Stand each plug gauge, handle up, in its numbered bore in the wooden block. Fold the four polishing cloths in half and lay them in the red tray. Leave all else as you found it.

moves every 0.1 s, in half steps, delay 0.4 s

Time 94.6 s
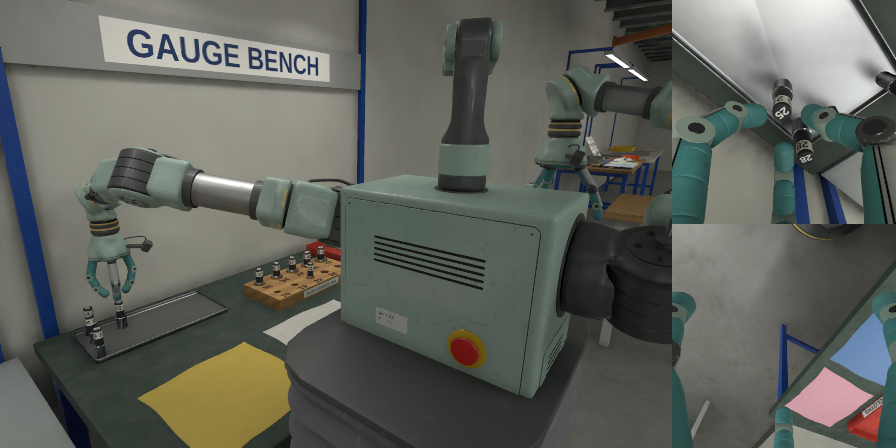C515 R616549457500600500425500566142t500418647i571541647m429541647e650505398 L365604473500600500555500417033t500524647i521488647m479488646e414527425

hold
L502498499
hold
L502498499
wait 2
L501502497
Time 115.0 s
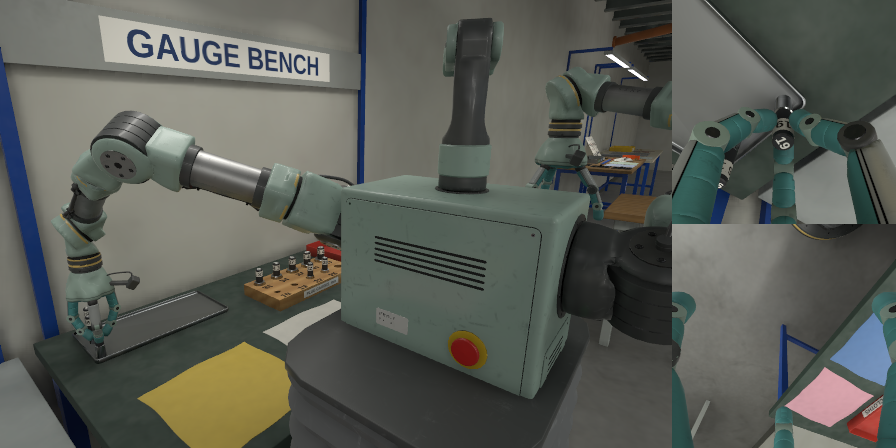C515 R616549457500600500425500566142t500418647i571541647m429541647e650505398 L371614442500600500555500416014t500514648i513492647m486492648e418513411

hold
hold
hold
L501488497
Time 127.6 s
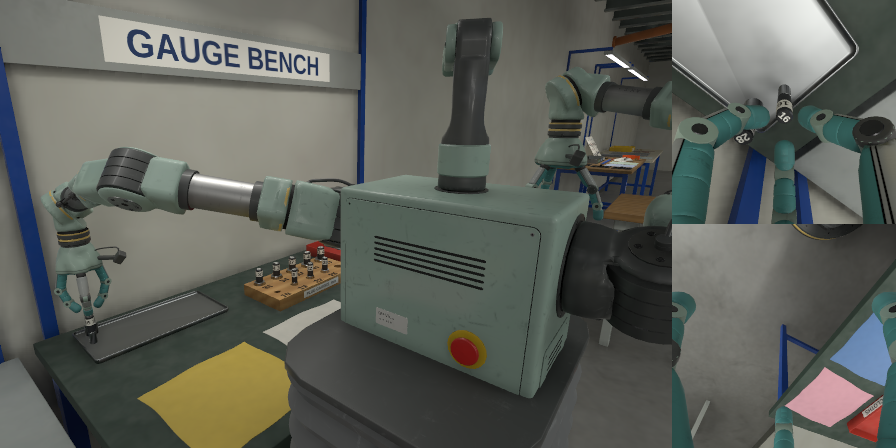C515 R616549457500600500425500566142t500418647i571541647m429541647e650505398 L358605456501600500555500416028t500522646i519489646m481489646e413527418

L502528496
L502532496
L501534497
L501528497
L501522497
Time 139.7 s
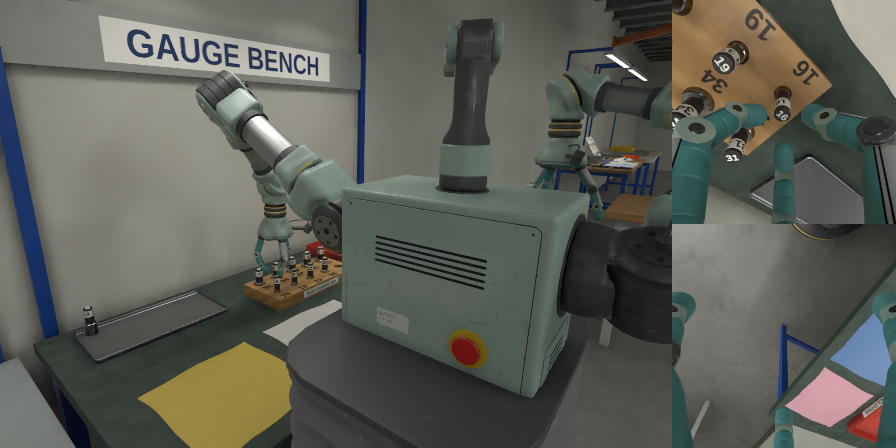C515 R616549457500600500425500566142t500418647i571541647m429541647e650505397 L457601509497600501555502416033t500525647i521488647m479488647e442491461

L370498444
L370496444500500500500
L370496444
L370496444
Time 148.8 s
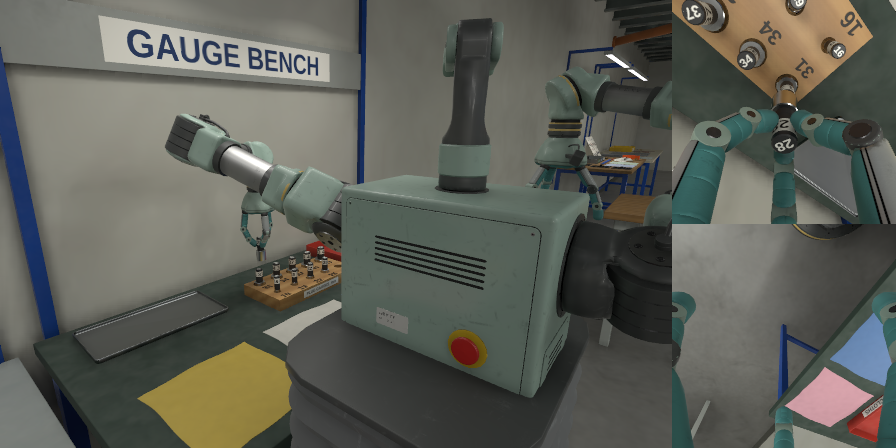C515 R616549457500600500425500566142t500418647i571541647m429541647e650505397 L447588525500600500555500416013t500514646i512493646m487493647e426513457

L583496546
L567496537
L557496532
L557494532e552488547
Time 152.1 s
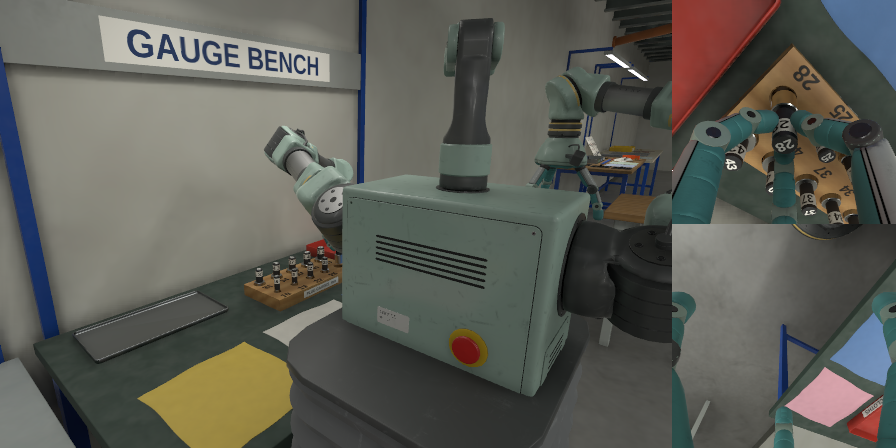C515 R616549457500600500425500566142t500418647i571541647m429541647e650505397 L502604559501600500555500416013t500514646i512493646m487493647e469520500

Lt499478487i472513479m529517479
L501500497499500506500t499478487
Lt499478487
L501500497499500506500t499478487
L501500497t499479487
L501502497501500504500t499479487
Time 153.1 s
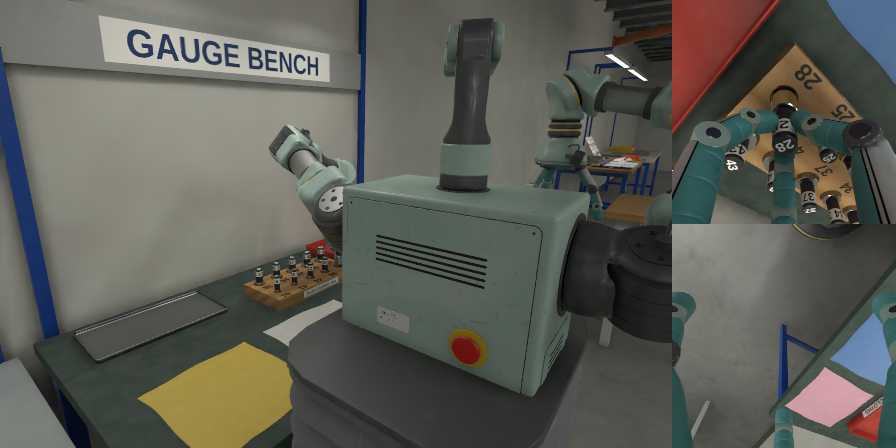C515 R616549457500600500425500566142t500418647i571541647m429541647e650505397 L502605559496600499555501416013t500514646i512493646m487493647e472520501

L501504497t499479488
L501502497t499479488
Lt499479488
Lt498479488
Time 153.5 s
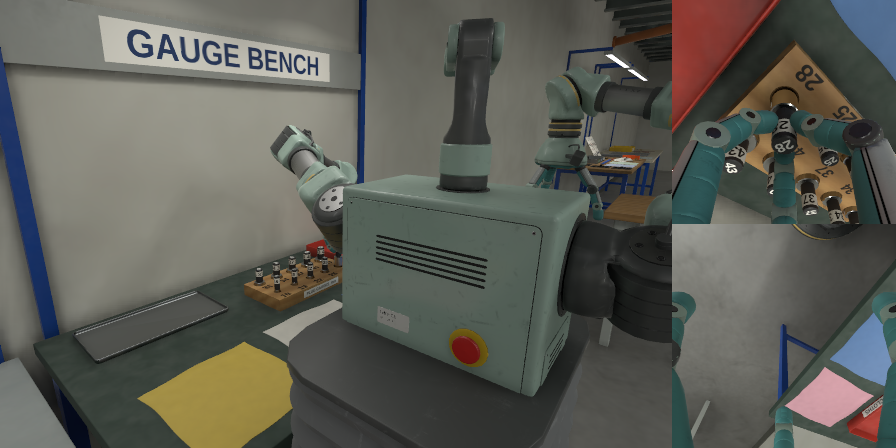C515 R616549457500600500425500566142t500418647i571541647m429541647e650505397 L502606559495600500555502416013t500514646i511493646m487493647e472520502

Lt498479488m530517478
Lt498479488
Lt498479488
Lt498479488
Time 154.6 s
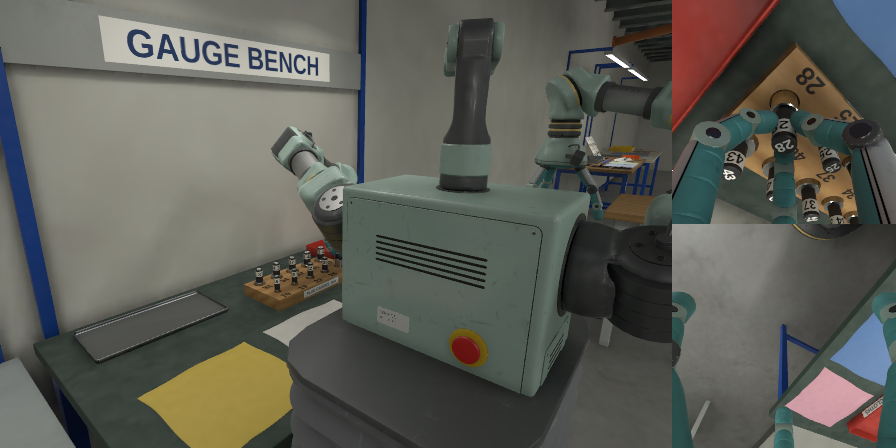C515 R616549457500600500425500566142t500418647i571541647m429541647e650505397 L502608559495600500555502416013t500514646i512493646m487493647e473521502

L501508497t498479488
Lt498479488
Lt498479488
Lt498479488
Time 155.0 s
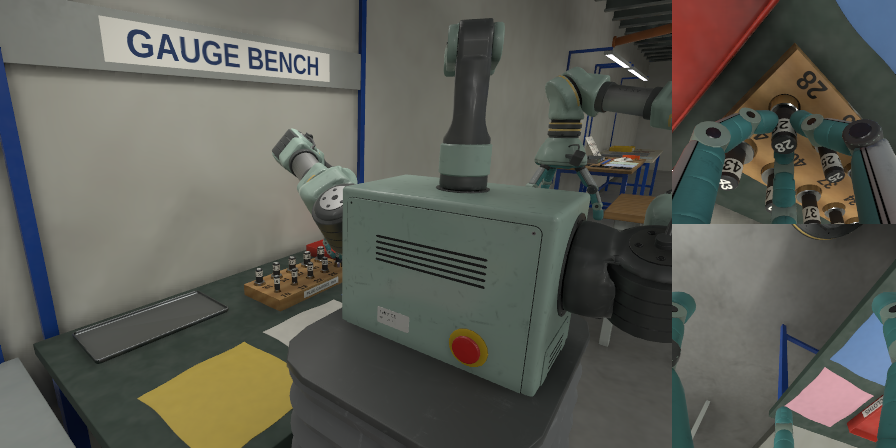C515 R616549457500600500425500566142t500418647i571541647m429541647e650505397 L502611559495600500555502416013t500514646i512493646m487492647e473522502

Lt498479488
Lt498479488
Lt498480488i475514481m529516479
L499496496t499490495i487507492m515508492
Lt500501500i499500500m500500501
Lt500502500i501499500m499499500
Lt500502500i502499500m498499500
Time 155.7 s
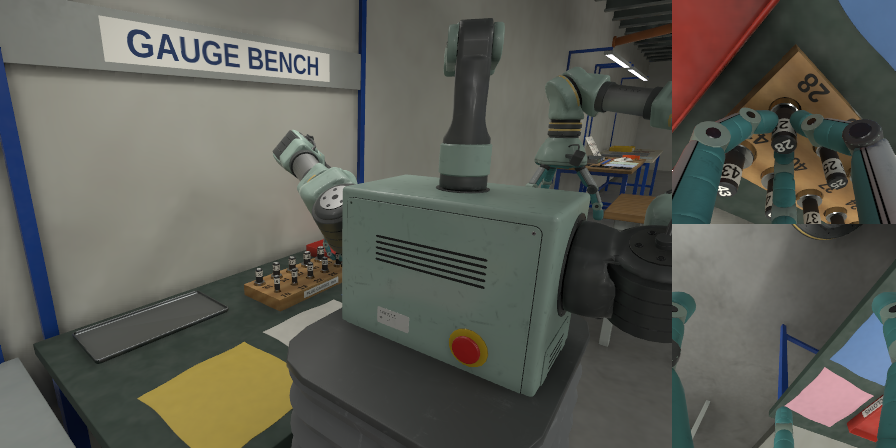C515 R616549457500600500425500566142t500418647i571541647m429541647e650505397 L502612559495600500555502416013t500514646i512493646m487492647e474523503

Lt500503499i503498499m497498499
Lt500509500i508495500m492495499
hold
Lt500505501m495497500
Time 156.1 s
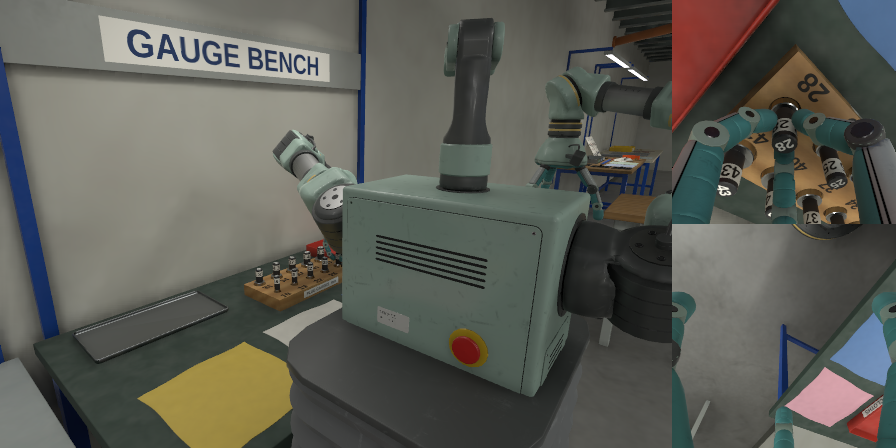C515 R616549457500600500425500566142t500418647i571541647m429541647e650505397 L502612559495600500555502416016t500516646i513492647m486492648e474523503

hold
hold
hold
R499500496500498500500t500505500i496498500m504498500 L499488496m501501500
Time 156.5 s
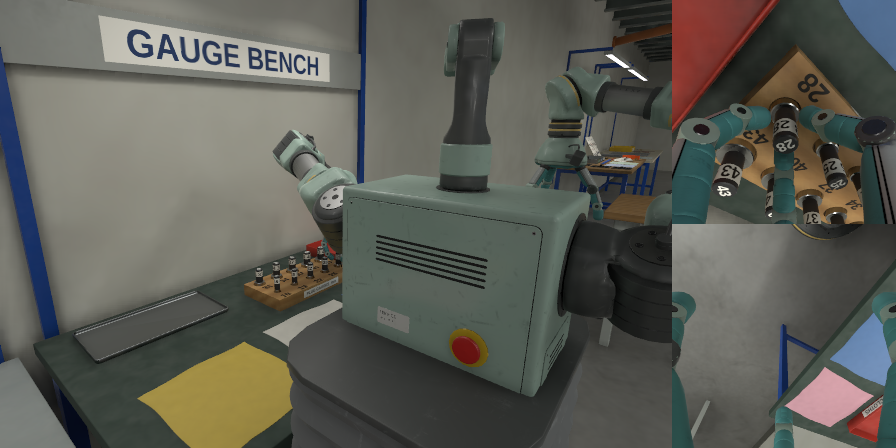C515 R616549457500600500425500566142t500418647i571541647m429541647e650505397 L502612559495600500555502416031t500524646i519488647m479488647e474523503

R498504494500494500500t500512500i490494500m510494500 L499476496
R496510491500488500500t500511500i490494500m510494500 L499454496
R494516487500480500500t500509499i491495499m509495499 L501434494e498478494
R491526482500472500500t500506500i491495500m509495500 L503414491e495470489
R490532481500466500500t500505500i490494500m510494500 L508402483e493462486
R486538478500460500500t500506500i490494500m510494500 L516398463
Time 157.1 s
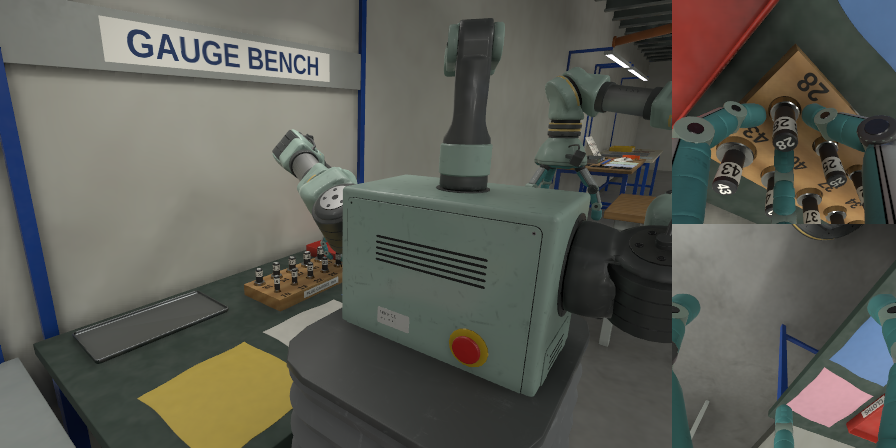C515 R616549457500600500424500565136t500424647i566538647m434538647e650505397 L502611559495600500555502416035t500525647i522487647m478487647e473522503

R486540478501458502500t500507500i490494500m510494500 L528402441499500498500
R485542477501456502500t500508500i490494500m510494500 L542412415499500496500
R485544477501456502500t500508500i490494500m510494500 L550424398
R485542477500454500500t500508500i490494500m510494500 L555432387499500496500
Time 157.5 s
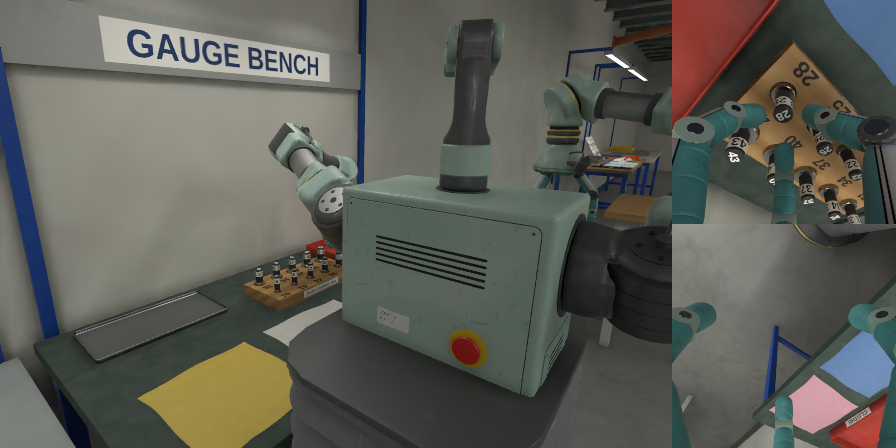C515 R615553455500600499416500555110t500434647i554531647m446531647e652507397 L502600558496600500555502416034t500525647i522487647m478488647e471517500

R485544477500454500500t500508500i490494500m510494500 L553438388499500496500e481452464
R486544478500454500500t500509500i489494500m511494500 L547446400e487460470
R485544477500456500500t500511500i489494500m511494500 L539454417
R486544478500456500500t500512500i489494500m511494500 L527466439499500498500
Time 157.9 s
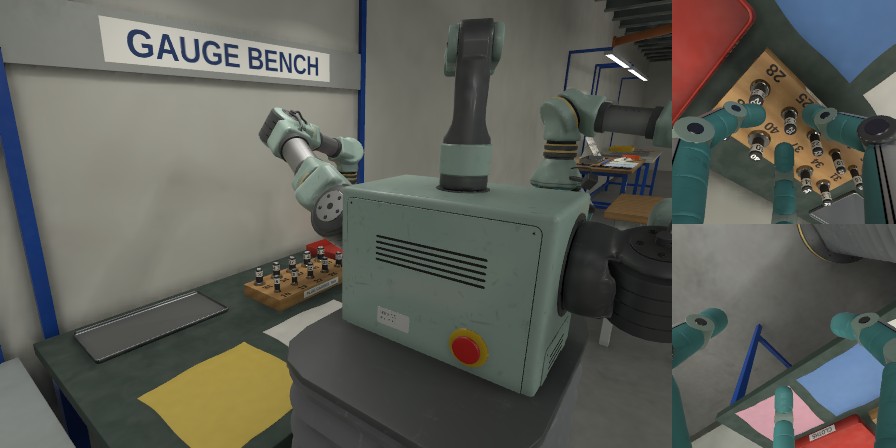C515 R613559453500600500407500536089t500442647i543525647m457525647e654511397 L507587550497600500555502416034t500525647i522487647m478488647e466508494

R486542478500456500500t500512500i495497500m505497500 L519476459
R486542478500456500500t500512500i495497500m505497500 L511486476
R486540478500458500500t500512500
R488534482500464500500t500505498i491495497m509495497
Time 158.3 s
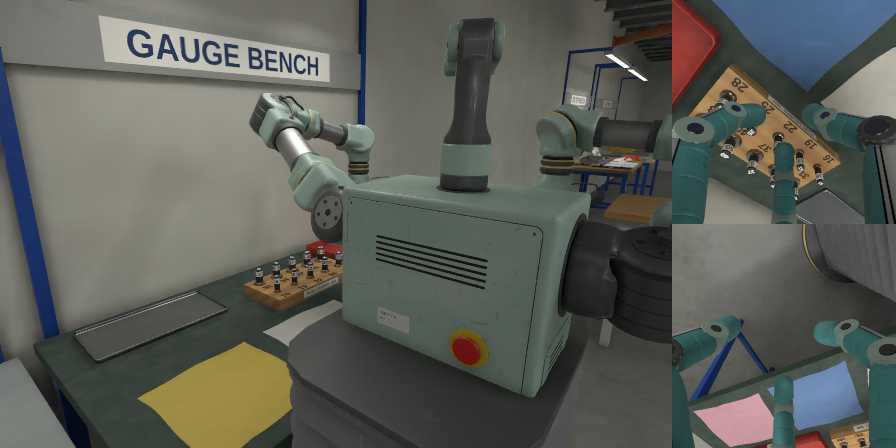C515 R610567449500600500400500508059t500455647i530517647m470517647e656515397 L516577532499600501555501416034t500525647i522487647m478488647e463501488

R489528483500470500500t500503500i499500500m501500500
R494520487501478502500t500502500
R496512491501484502500t500503501i503502501m497502501
hold
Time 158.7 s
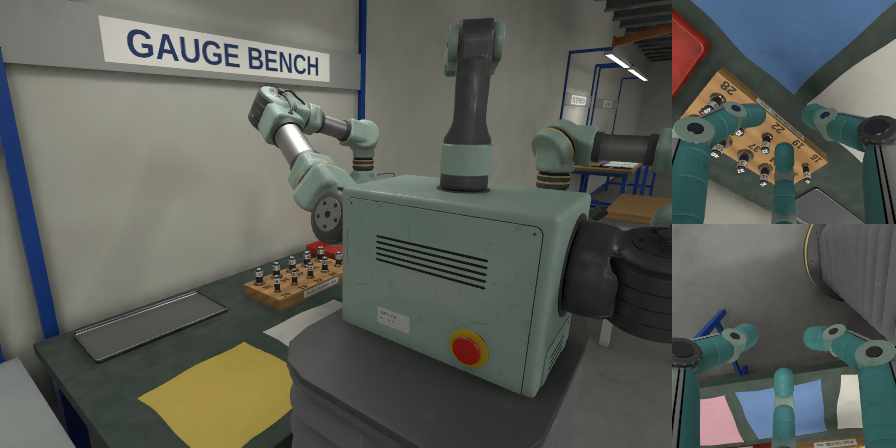C515 R607575446500600499401500484038t500470647i523513647m477513647e657519397 L519574527500600500555500416034t500525647i522487647m478488647e463498486

Rt500501500
R499500496
hold
hold
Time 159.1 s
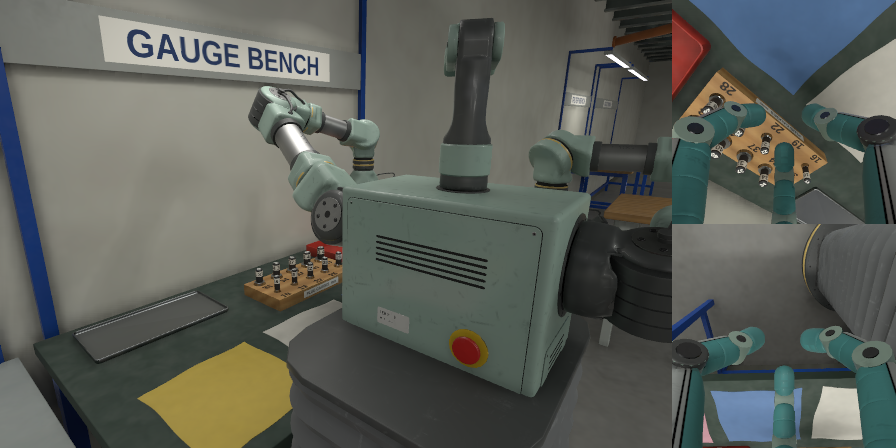C515 R606579445500600499404500471033t500474646i521512647m479512647e658521397 L519574527500600500555500416034t500525647i522487647m478488647e463498486

hold
hold
R499496496
hold
R500494493
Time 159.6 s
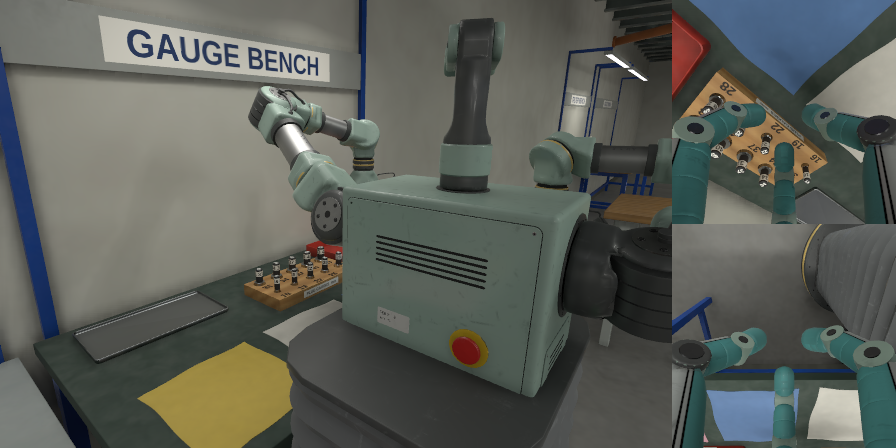C515 R606579444499600500405499468033t500475647i521513647m479513647e658521397 L519574527500600500555500416034t500525647i522487647m478488647e463498487

hold
hold
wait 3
L499498498502498499500
L497498499502498496500
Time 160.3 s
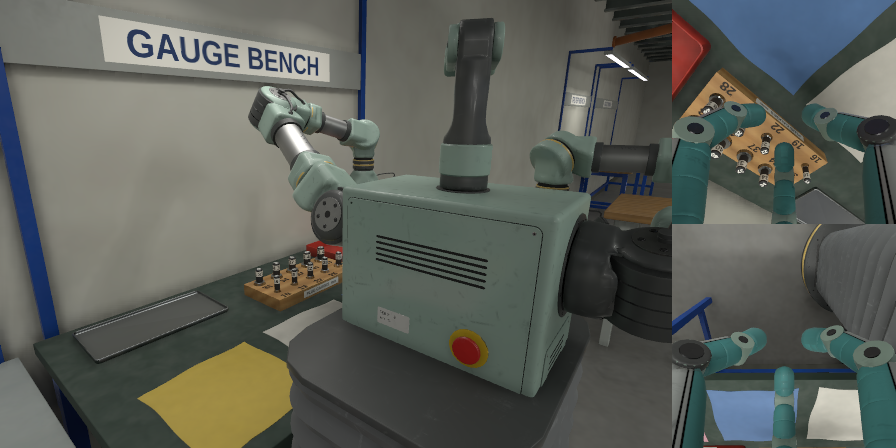C515 R606579444499600500405499468033t500475647i521513647m479513647e658521397 L519574527500600500555500416034t500525647i522487647m478488647e463498487

L496500501501496494500
R499498498 L492502503502494492500
L490504507502490489500
L489506509506488487500e475518495
L488510510506486484500e471520493
L489512512507484481500e466526491
L490514514506482477500e461534492
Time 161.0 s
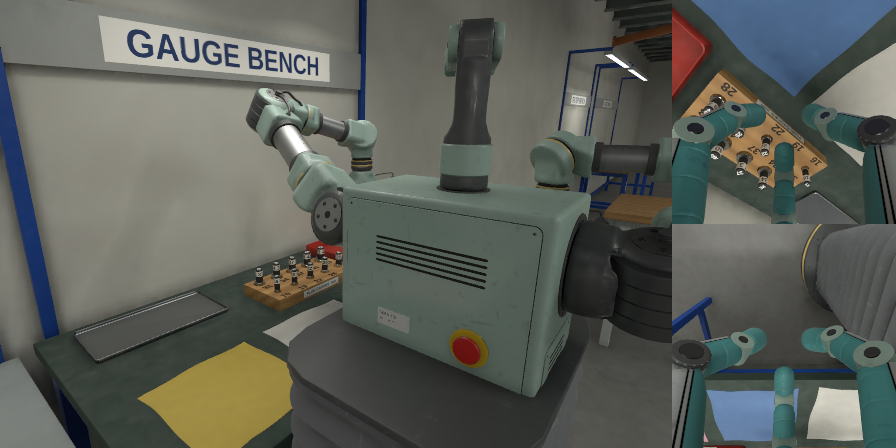C515 R606579444499600500405499468033t500475647i521513647m479513647e658521397 L518575527502600501556499417034t500525647i522487647m478488647e461499486

L493516514507480474500e457542493
L495520515507480471500e454550492
L499524517506480470500e455558494
L507526517506480465500e455566494
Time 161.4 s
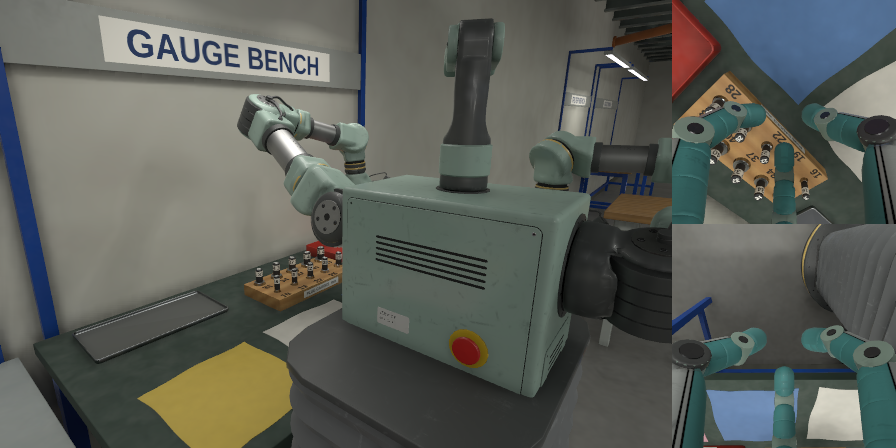C515 R606579444499600500405499468033t500475647i521513647m479513647e658521397 L517576530511599504562496422034t500525647i522487647m478488647e455503485

L515528516506480462500e459572496
L526530514507482460500e463580498
L539530512506482458500e467588500
L553530511504484455500e474596505
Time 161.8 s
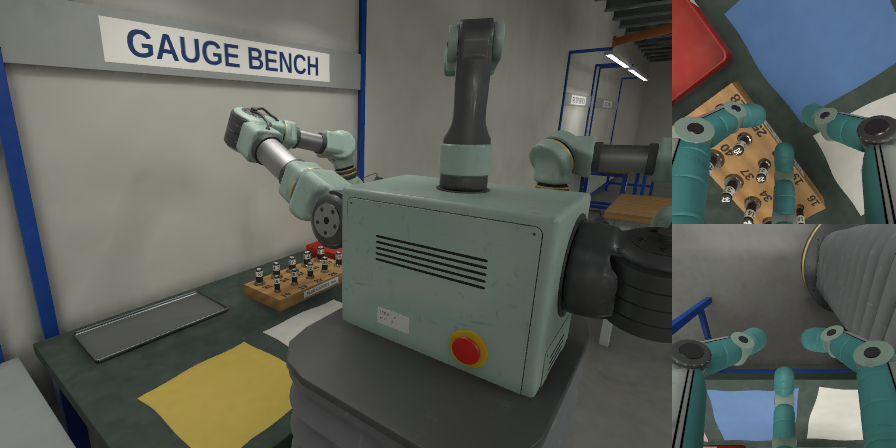C515 R606579444499600500405499468033t500475647i521513647m479513647e658521397 L516580533525596509569489429034t500525647i522487647m478488647e448510483

L568526508504486452500e481604508
L583520503505488449500e492610513
L602512498505492446500
L619502491503496443500e516618525
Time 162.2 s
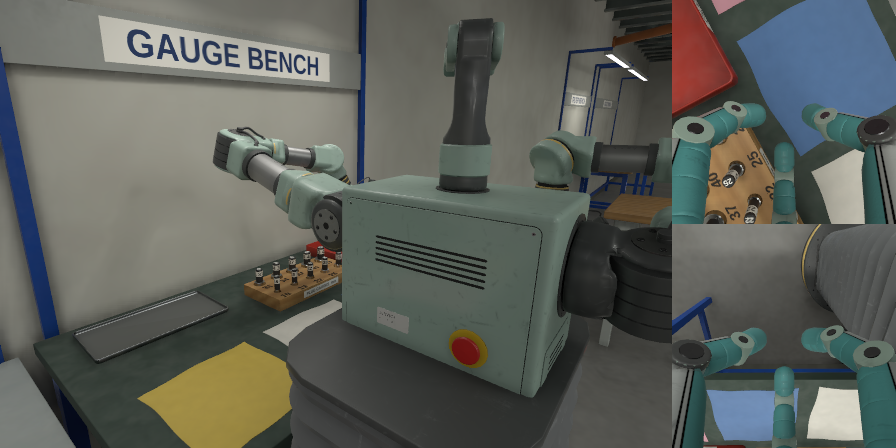C515 R606579444499600500405499468033t500475647i521513647m479513647e658521397 L520585536544589516573475436034t500525647i522487647m478488647e441522482

L636488485506500441500e531616530
L647470480513506439500e546610534
L650446480528510441500e556592537
L634424486547514448500e554572534
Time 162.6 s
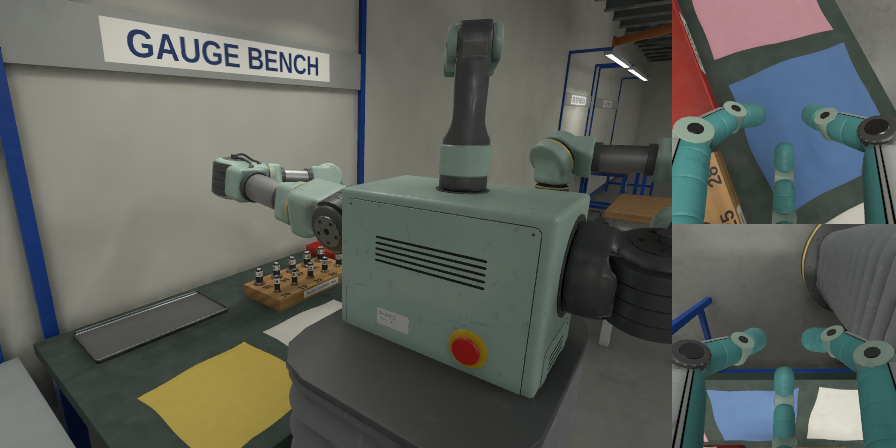C515 R606579444499600500405499468033t500475647i521513647m479513647e658521397 L533589538565573521568457440034t500525647i522487647m478488647e438538483

L607408492566514454500e549544530
L578400492578514463500e536528522
L559398485586514467500e528518517
L548396471590516469500e525510517
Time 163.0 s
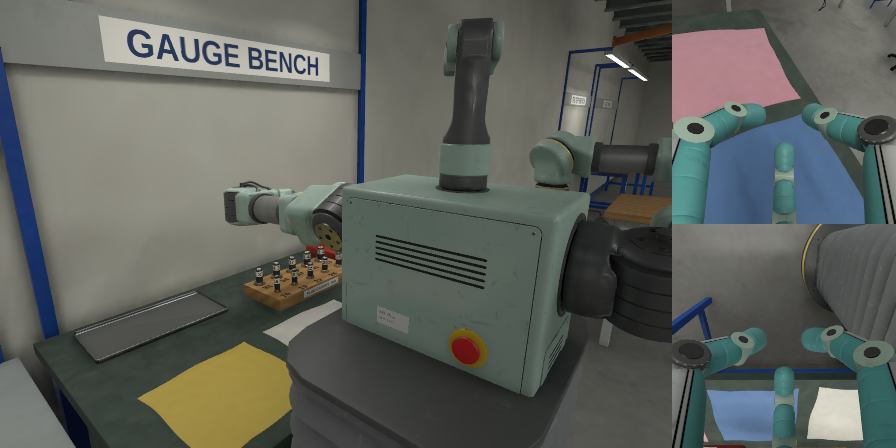C515 R606579444499600500405499468033t500475647i521513647m479513647e658521397 L556585536585547523550441436034t500525647i522487647m478488647e444555488

L544396454593518470500
L538396434594522469500
L535400415593524467500
L527408396593528467500
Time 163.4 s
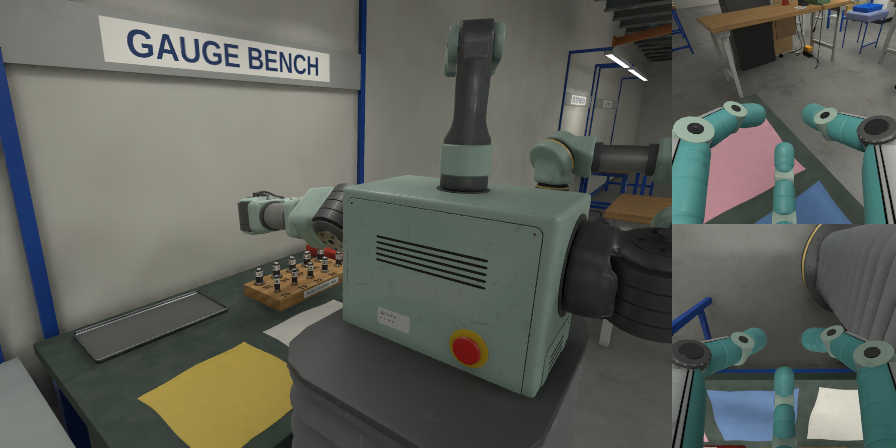C515 R606579444499600500405499468033t500475647i521513647m479513647e658521397 L572569535595516528532461413034t500525647i522487647m478488647e450561492

L521420379592532466500
L514434364591536467500
L506448352589540468500
L501460346588544471500
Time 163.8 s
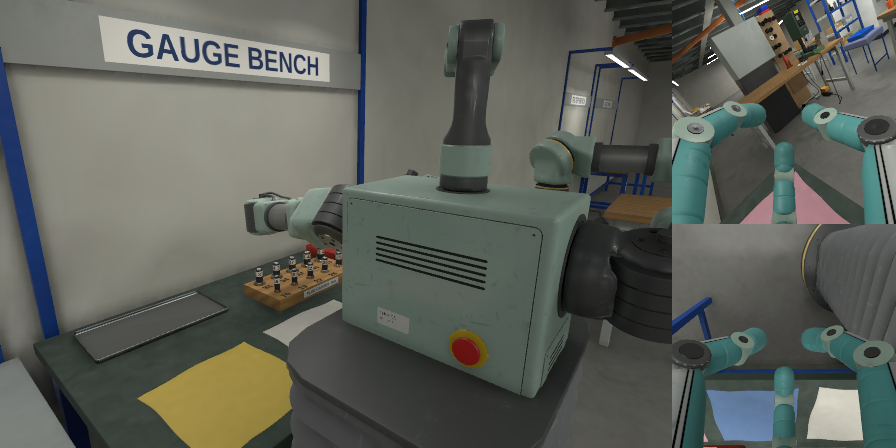C515 R606579444499600500405499468033t500475647i521513647m479513647e658521397 L578552527598487518518506402034t500525647i522487647m478488647e454561494

L495474343587546472500e536488522
L490488344585550473500e543486525
L485502347582552475500e544480526
L483516353581552478500
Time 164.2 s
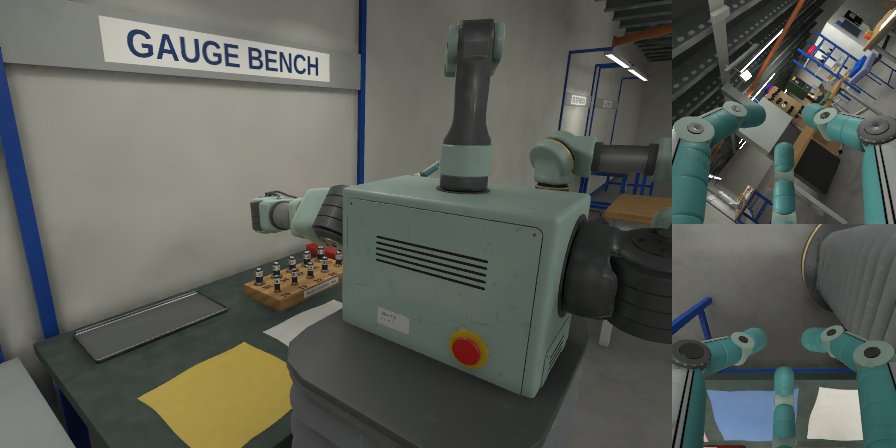C515 R606579444499600500405499468033t500475647i521513647m479513647e658521397 L581540506594468488507551415034t500525647i522487647m478488647e457561496

L479530366582552482500
L476544379581550485500
L471556397580550490500
L469568413579548493500e546466522
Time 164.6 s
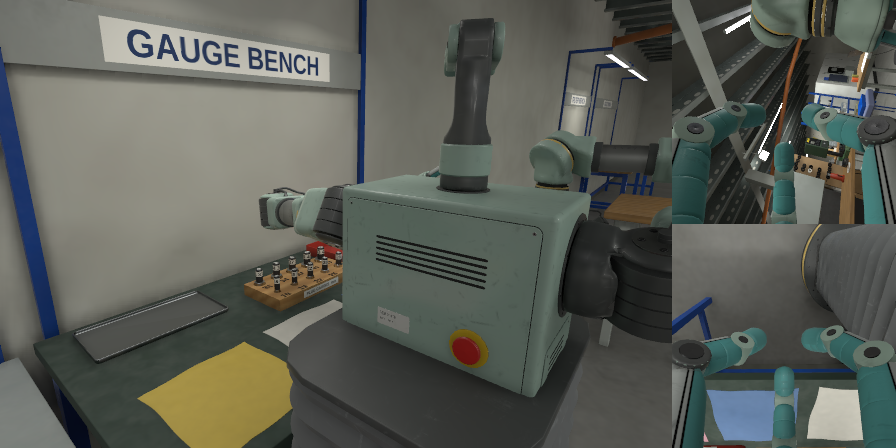C515 R606579444499600500405499468033t500475647i521513647m479513647e658521397 L580537484582467454500582442034t500525647i522487647m478488647e463559500

L468574433579546496500e548458521
L468578452575544498500
L469578470575542501500
L470576487574538504500
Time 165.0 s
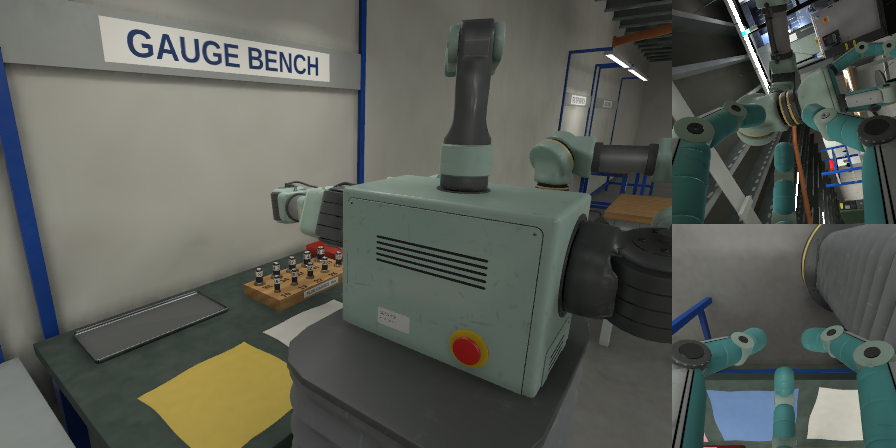C515 R606579444499600500405499468033t500475647i521513647m479513647e658521397 L575545460559492420499599489034t500525647i522487647m478488647e470556504

L472574501573534505500
L475568516571532506500
L478562529568528508500
L480554539566526509500
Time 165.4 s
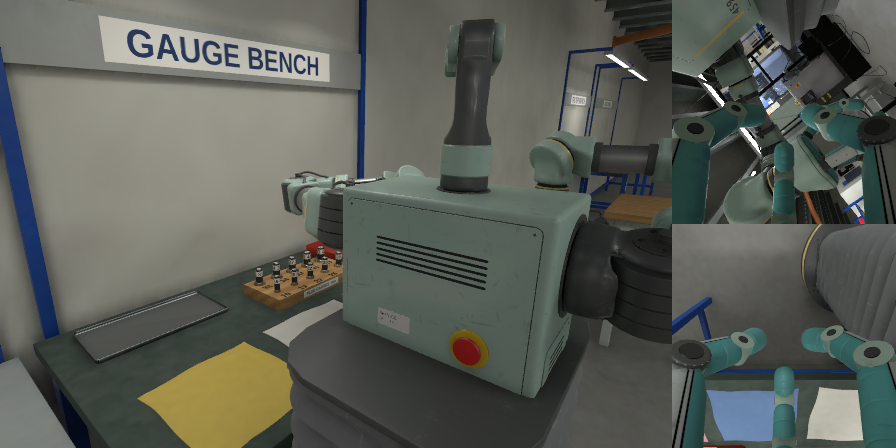C515 R606579444499600500405499468033t500475647i521513647m479513647e658521397 L569558451538527411503595530034t500525647i522487647m478488647e477549506

L483546547563522509500
L485536553560518508500
L489528555558516508500
L490520557555512507500
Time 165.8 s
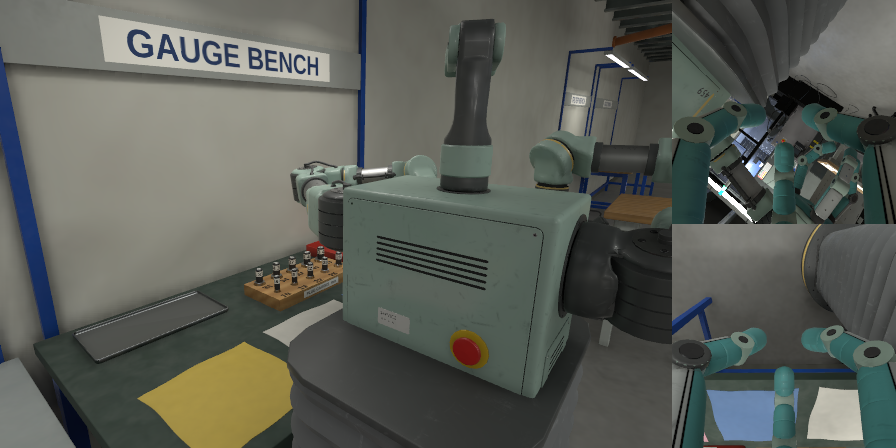C515 R606579444499600500405499468033t500475647i521513647m479513647e658521397 L564571453521560423510577563034t500525647i522487647m478488647e483543508

L492512558552510509500
L493506555549508509500
L495500554543506507500
L497496550540506507500
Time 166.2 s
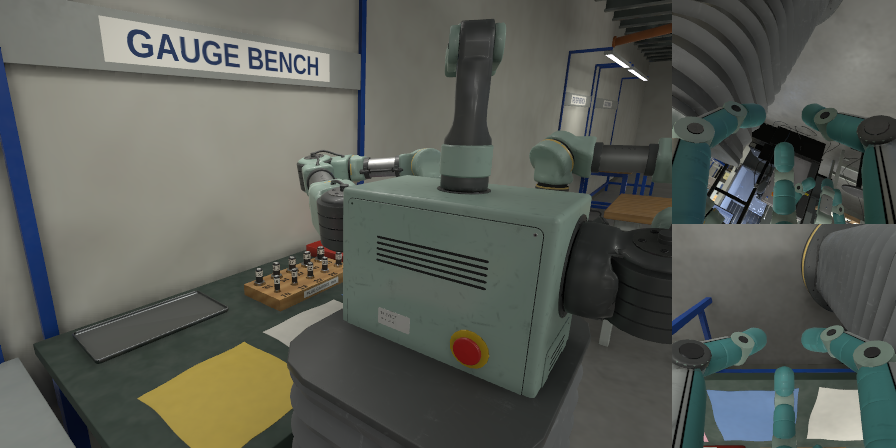C515 R606579444499600500405499468033t500475647i521513647m479513647e658521397 L561579462511583446515552584034t500525647i522487647m478488647e487536509

L496494545537504505500e518478498
L498492540532504505500
L499490534528502503500
L500488529524502503500
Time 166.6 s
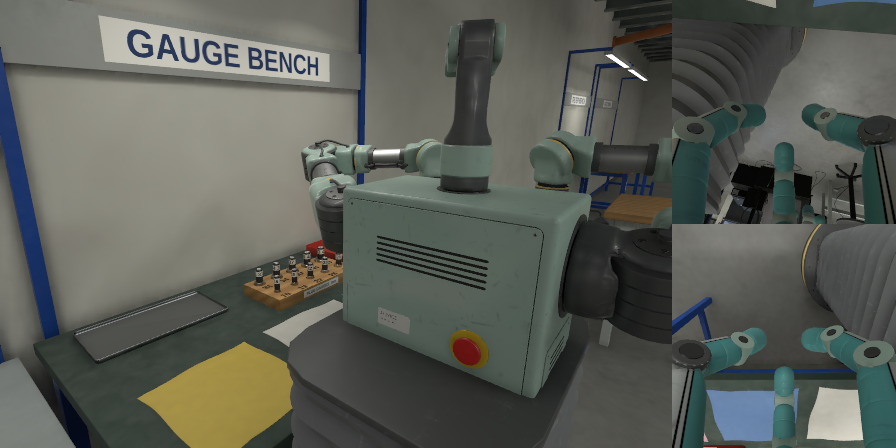C515 R606579444499600500405499468033t500475647i521513647m479513647e658521397 L560581473505595470518529594034t500525647i522487647m478488647e490529508

L499490524521500503500
L500490519517500503500
L500492514513500501500
hold
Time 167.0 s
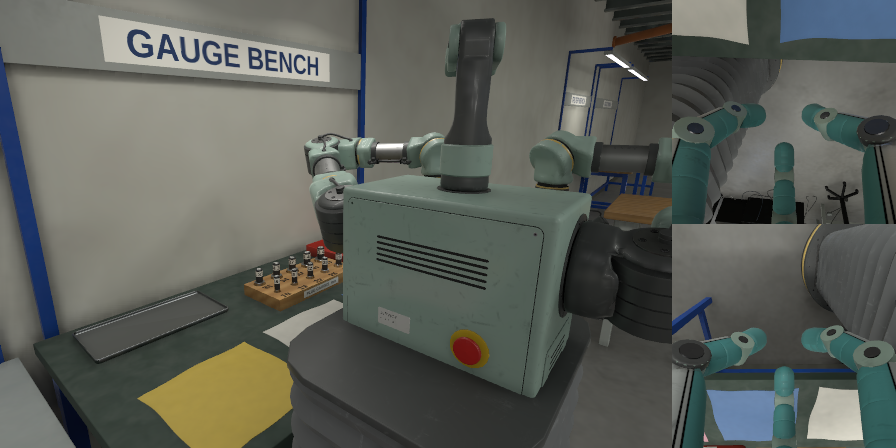C515 R606579444499600500405499468033t500475647i521513647m479513647e658521397 L559580481501599488519512597034t500525647i522487647m478488647e491525508

hold
hold
hold
hold
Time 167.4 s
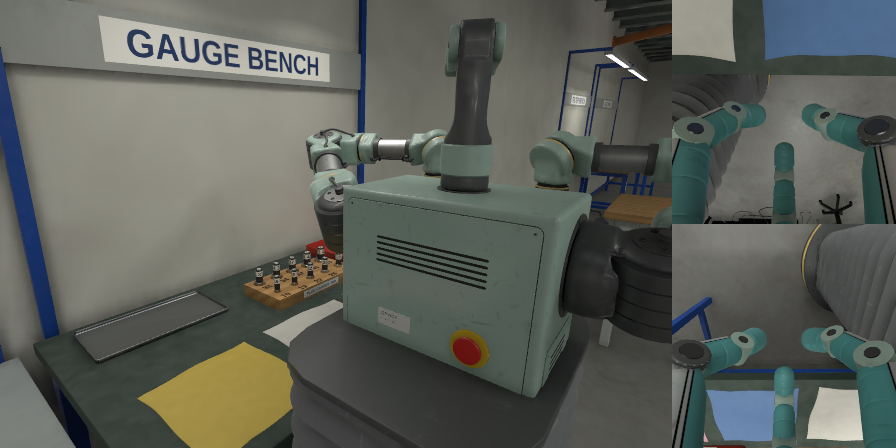C515 R606579444499600500405499468033t500475647i521513647m479513647e658521397 L559579485500600498520502598034t500525647i522487647m478488647e493522507

hold
L501498497
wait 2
B500500502
B499499509
B498497521
L498498497 B497496534
B497495545
B496494555
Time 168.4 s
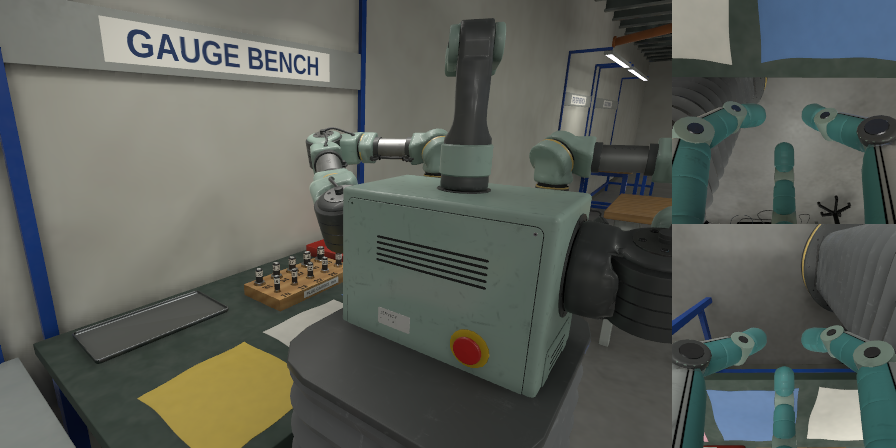C515 R606579444499600500405499468033t500475647i521513647m479513647e658521397 L559579486500600499520501598034t500525647i522487647m478488647e492522507

B495492564
B494491572
B494490578
B494490582
